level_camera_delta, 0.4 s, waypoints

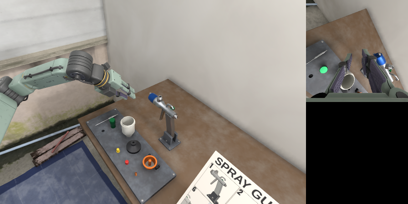R -82 469 564, 50 76 40, 84 -55 -1, 27. Base. Camera 1466, 3 67 74, 100 -5 0

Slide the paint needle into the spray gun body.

R447561514494571563495 B500500500
